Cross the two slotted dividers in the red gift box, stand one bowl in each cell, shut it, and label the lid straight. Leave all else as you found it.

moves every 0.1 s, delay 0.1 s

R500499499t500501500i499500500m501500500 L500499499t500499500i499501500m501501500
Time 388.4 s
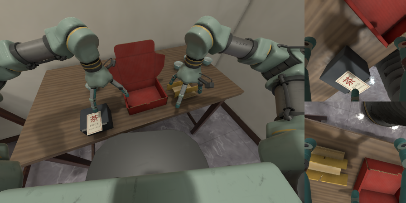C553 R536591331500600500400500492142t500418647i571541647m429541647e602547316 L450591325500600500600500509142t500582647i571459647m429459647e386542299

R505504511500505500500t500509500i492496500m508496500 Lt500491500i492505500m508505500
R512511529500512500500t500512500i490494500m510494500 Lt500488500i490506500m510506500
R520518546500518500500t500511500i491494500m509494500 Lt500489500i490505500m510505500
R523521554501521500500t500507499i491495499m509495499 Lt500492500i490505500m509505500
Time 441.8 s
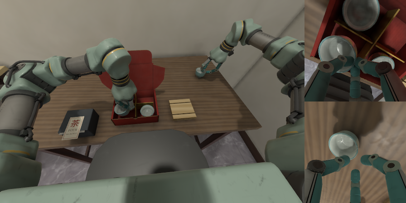C553 R585602390479596518481514403024t500480646i517510647m483510647e610545310 L473602317500600500542500591000t500506646i509494647m494497646e405560311

L499521499
L499511499
L499507499t500485491i479512486m519511486
Lt500495497i493505496m507504496
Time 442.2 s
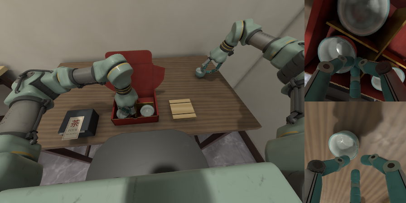C553 R585602390479596518481514403024t500480646i517510647m483510647e610545310 L473610317500600500542500591000t500506646i508494647m494497646e405564310

L499502499t500501500i501500500m499500500
L499501499t500502500i502499500m498499500
Lt500502500i503498500m498498500e502504500
Lt500503499i503498499m497497499
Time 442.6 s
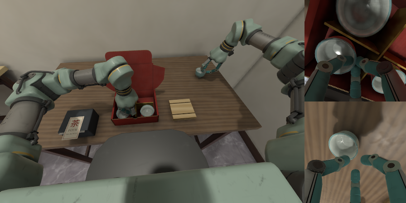C553 R585602390479596518481514403024t500480646i517510647m483510647e610545310 L473611317500600500542500591004t500509647i511493647m492496646e404564310

Lt500505500i504498500m495496500
Lt500505500i502500500
Li500501500
hold
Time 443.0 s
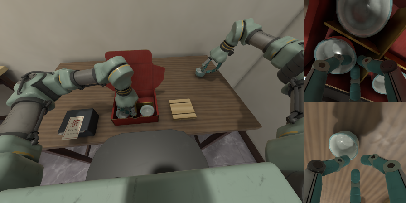C553 R585602390479596518481514403024t500480646i517510647m483510647e610545310 L473611317500600500542500591014t500514646i514492647m488493646e405565310

L499498499
L499493499
L499486499
L497475499
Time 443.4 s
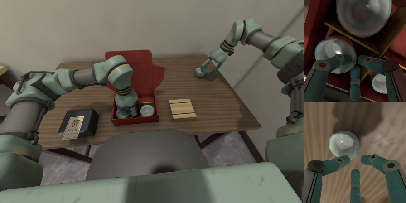C553 R585602390479596518481514403024t500480646i517510647m483510647e610545310 L473609317500600500542500591014t500514646i513493646m487492646e405563310

L492467498
L477466497
L460472495t500505500i504498500m496498500
L446479494i504497500
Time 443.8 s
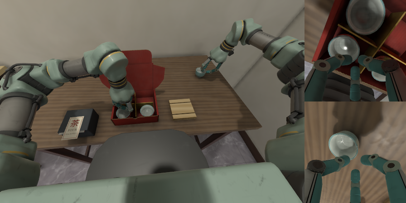C553 R585602390479596518481514403024t500480646i517510647m483510647e610545310 L467599317500600500542500591016t500516646i514492646m486492646e399556308

L440482494e448488464
L439483495i502499500e451489461
L443484495
L460488496
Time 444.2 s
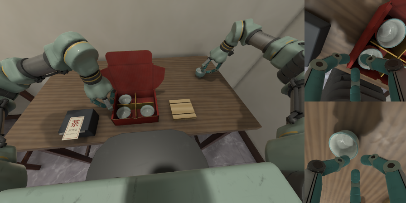C553 R585602390479596518481514403024t500480646i517510647m483510647e610545310 L447594316500600500542499591023t500519646i517490646m483490646e382552295

L480493497
hold
hold
hold
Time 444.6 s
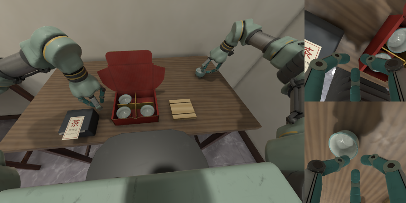C553 R585602390479596518481514403024t500480646i517510647m483510647e610545310 L441592315500600500542500591023t500519646i517490646m483490646e378550291

R499508498
R499516498
R498522499
R497518501
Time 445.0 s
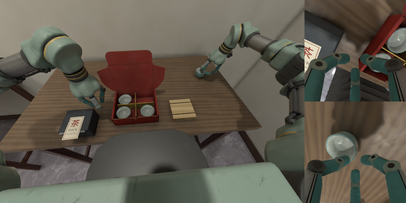C553 R585607390479596518481514403024t500480646i517510647m483510647e610547310 L442592315500600500542500591023t500519646i517490646m483490646e378550291

R496514501
R497509501
R498505500
R499503500t500504500i496498500m503498500
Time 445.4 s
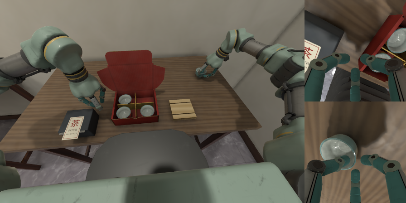C553 R584611391479596518481514403024t500480646i517510647m483510647e609550311 L442592315500600500542500591023t500519646i517490646m483490646e378550291

R499502499t500505500i495497500m504497500
R499501499m504497500
Rt500505500i495497500m504497500
Rt500504500i495497500m505497500
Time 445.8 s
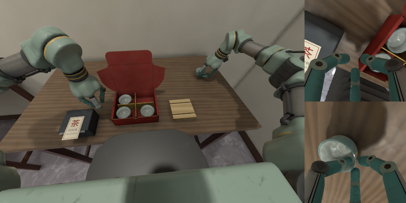C553 R584612391479596518481514403013t500486646i512507647m487507647e609550311 L442592315500600500542500591023t500519646i517490646m483490646e378550291

Rt500505500i495497500
Rt500505500i495497500m505497500
Rt500499500i495497500m505497500
Rt500505497i493496496m507496496
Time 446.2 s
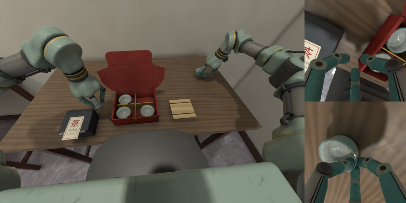C553 R584612391479596518481514403004t500489647i508505648m491505648e609550311 L442592315500600500542500591023t500519646i517490646m483490646e378550291

R499495499t500513492i484491488m516491488
R499490498t500521487i477487480m522487481
R499479495t500521487i477486480m523486481
R497471489500502500500m522487482
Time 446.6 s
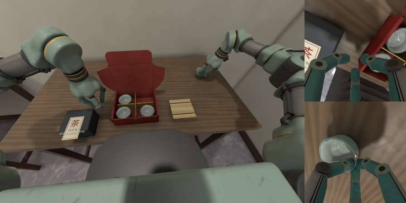C553 R584610391479596518481514403000t500491645i505504646m494504645e609549310 L442592315500600500542500591023t500519646i517490646m483490646e378550291

R484470478499508500500i477486481
R469476468499514501500
R456483461498518501500
R452486458498520502500
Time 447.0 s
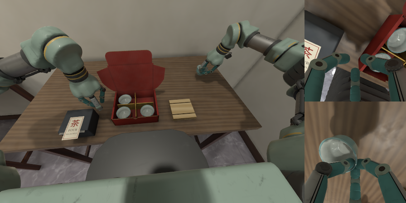C553 R576601382481596519468513406000t500491645i505504646m494504645e615544306 L442592315500600500542500591023t500519646i517490646m483490646e378550291

R450486458498520502500
R450487458498521502500
R450487458498520502500
R450487458498520502500e490490508
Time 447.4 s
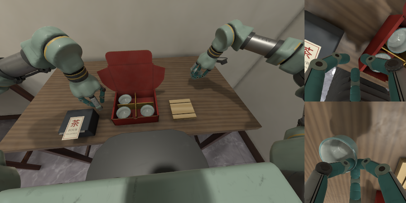C553 R559597368484596522446510416000t500491645i505504646m494504645e616543304 L442592315500600500542500591023t500519646i517490646m483490646e378550291

R450486458497520502500m521486483
R450486458497521502500
R451487458497521502500
R451487459498520501500
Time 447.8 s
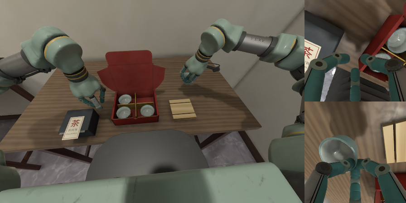C553 R541593354488597522427507432000t500491646i505504646m494503645e611539308 L442592315500600500542500591023t500519646i517490646m483490646e378550291

R451487459498520501500
R450487459498520501500
R450488462498520502500
R450490467498520502500
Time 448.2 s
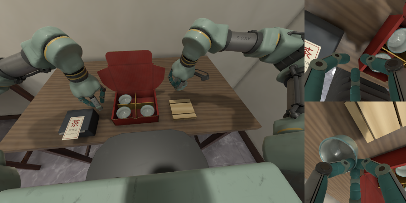C553 R524589340492597523413505451000t500491646i505504646m494503645e598535317 L442592315500600500542500591023t500519646i517490646m483490646e378550291

R448493475498519502500
R445496482499519502500 L500499499
R442499491499518502500
R439502499500517502500
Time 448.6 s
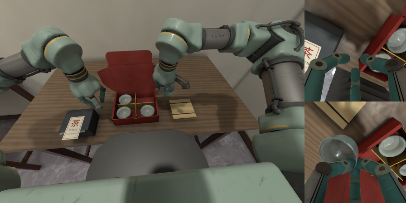C553 R506588333495597523404502472000t500491646i505504646m494503645e578534325 L442592315500600500542500591023t500519646i517490646m483490646e378550291

R438505506500516502500
R441506509500515502500
R459504507500510501500
hold
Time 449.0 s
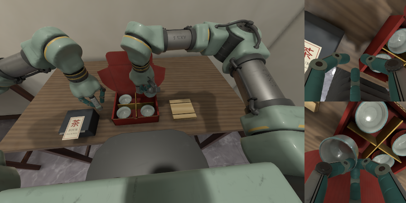C553 R485590336498597523401500490000t500491645i505504646m494503645e556535329 L442592315500600500542500591023t500519646i517490646m483490646e378550291

Rt501520488m520485483
R503498499501500501500
hold
hold
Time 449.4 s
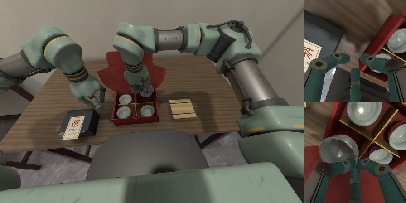C553 R484590336498597523400500491000t500491646i505504645m494503645e555536329 L442592315500600500542500591023t500519646i517490646m483490646e378550291

R500505502
R501513504500501500500
R502524505
R502531504
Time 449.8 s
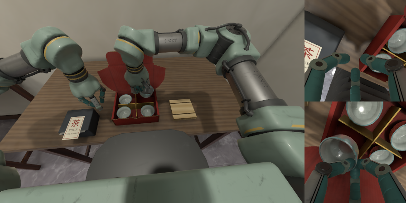C553 R485594337498597523400500491000t500491646i505504645m494503645e556538329 L442592315500600500542500591023t500519646i517490646m483490646e378550291

R501537503
R501538502
R501531500
R501521499
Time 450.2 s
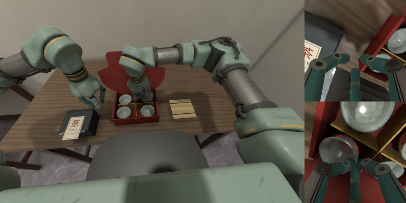C553 R485607339498597523400500491000t500491646i505504645m494503645e556548330 L442592315500600500542500591023t500519646i517490646m483490646e378550291

R501511499
R501506499t501516491i482489486m515488488
R501503499t500505497i494496496m506496496
Rt500499500i501500500m499500500
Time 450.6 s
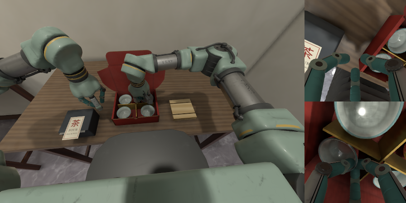C553 R484610339498597524400500491000t500491646i505504646m493504646e555550330 L442592315500600500542500591023t500519646i517490646m483490646e378550291

Rt500498500i502501500m499500500
Rt500497500i503501500m498501500
R501499499t500497500m498501500
Ri502501500
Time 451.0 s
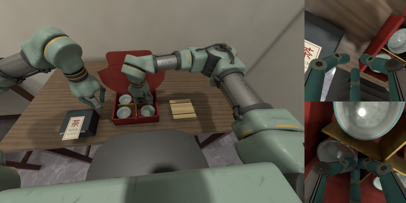C553 R484611339498597523400500491006t500487646i508506646m491505646e555550330 L442592315500600500542500591023t500519646i517490646m483490646e378550291

Rt500501500
Rt500501500
hold
R502499499
hold
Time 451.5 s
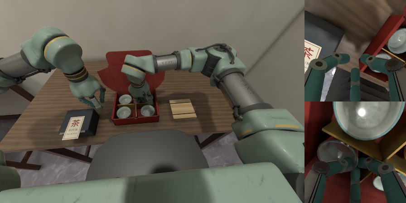C553 R484611339498597523400500491008t500487646i509506646m490506646e556550330 L442592315500600500542500591023t500519646i517490646m483490646e378550291

hold
R502499499
R502496499
R502490497m500500499
R503479495
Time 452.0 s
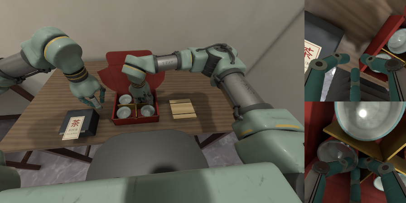C553 R485610338498597523400500492008t500487646i509506646m490506646e556550330 L442592315500600500542500591023t500519646i517490646m483490646e378550291

R505467492
R512460489
R521460487t500499500i503501500m498501501
R517470480t500494500i508503500m493504501
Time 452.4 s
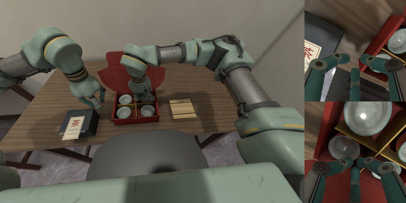C553 R488598335498597524400500491008t500487646i509507646m490506645e559542329 L442592315500600500542500591023t500519646i517490646m483490646e378550291

R500484470499500500500t500493501
R486495468
R486500478i503502501
R493500491
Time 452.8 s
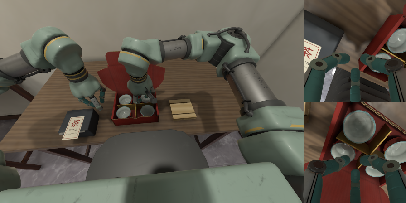C553 R487595326498597523400500491023t500480647i516509646m483510646e556539329 L442592315500600500542500591023t500519646i517490646m483490646e378550291

hold
hold
hold
B496500500
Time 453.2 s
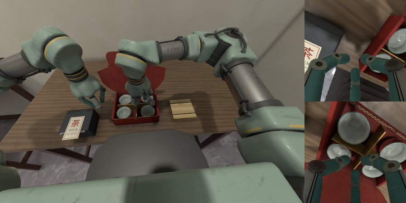C553 R486595326498597523400500491024t500480647i517510647m483510646e555539329 L442592315500600500542500591023t500519646i517490646m483490646e378550291

B485500500
B469500501
B453501502
B443501502
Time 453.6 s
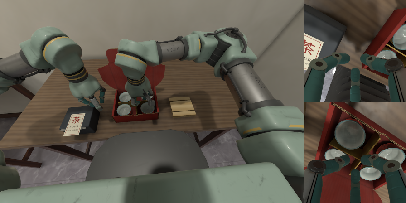C554 R486595324498597522400500492024t500480647i517510647m483510646e555539327 L442592314500600500542500591023t500519646i517490646m483490646e378550288

B439501502
B442500502
B450501501
B464500501
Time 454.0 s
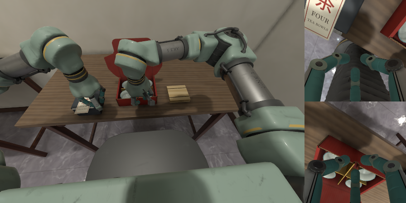C553 R486595327498597523400500491024t500480647i517510647m483510646e555540331 L442592316500600501542499591023t500519646i517490646m483490647e378550293

B481500500
hold
hold
hold
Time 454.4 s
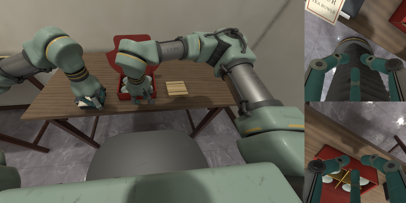C553 R486595327498597523400500492024t500480647i517510647m483510646e555540330 L442592316500600500542500591023t500519646i517490646m483490647e378550292

hold
hold
hold
hold
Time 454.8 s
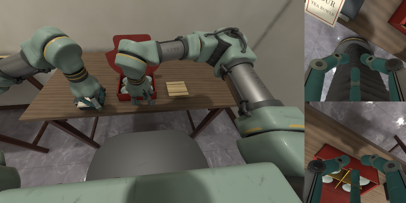C553 R486595326498597523400500491024t500480647i517510647m483510646e555539330 L442592315500600500542500591023t500519646i517490646m483490647e378550291

hold
hold
hold
hold
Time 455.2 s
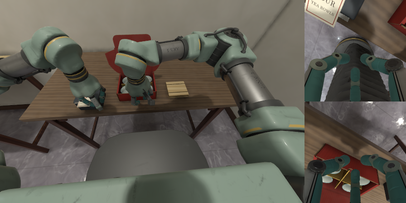C553 R486595326498597523400500491024t500480647i517510647m483510646e555539329 L442592315500600500542500591023t500519646i517490646m483490647e378550291

R509490507500490498500 L498485517501502501500
R516482516500479495500 L495472536503504501500
R522476524500471493500 L493460552504505502500
R524475525499469493500 L493459554504505502500
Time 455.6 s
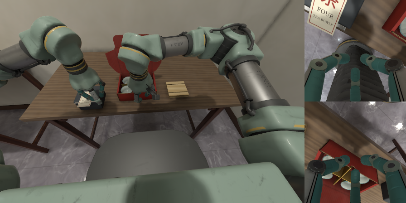C553 R490591331498597522404505473024t500480647i517510647m483510646e560535328 L440585325499600502545498589023t500519646i517490646m483490647e380544293

R523475524499469493500 L493458554504505503500
R523474524499469493500 L492459553505506502500
R522475523500469493500 L493458553505506502500
R523474524500469493500 L492459552505506502500
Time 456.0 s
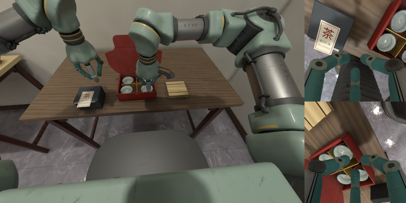C553 R498582339499598520421511440024t500480647i517510647m483510646e569526325 L437571344497600507551495586023t500519646i517490646m483490647e387531297

R522474524500468493500 L494461552505505503500
R523475524500468493500 L496466551505505503500
R523475524500469493500 L501473551505505503500
R523475524500469493500 L507482552504505502500
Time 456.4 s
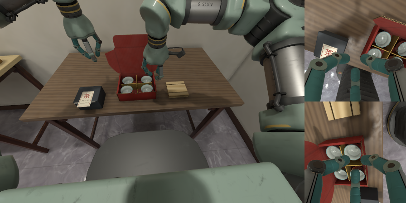C553 R505574348499598519450516415024t500480647i517510647m483510646e575519322 L435559363495599512556493582023t500519646i517490646m483490647e398521301

R523474524500469492500 L517498553504505502500
R522475524500468492500 L524512549504505502500
R521476523499469492500 L521516533
R520477524499469493500 L512509516
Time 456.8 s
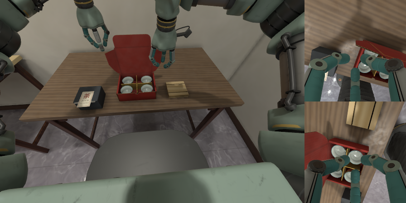C553 R513566356501598519487518403024t500480647i517510647m483510646e577512318 L441561380494599516561491579023t500519646i517490646m483490647e414521310

R517479523500469493500
R513481523500468493500
R509484525500468493500
R505488530500469493500
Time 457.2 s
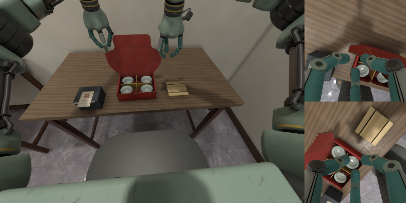C553 R518559365502598518525517405024t500480647i517510647m483510646e576508316 L442561381494598517561491578023t500519646i517490646m483490647e415522310

R496495536500469493500
R487502541499469493500
R478509544499468493500
R474511542499470493500
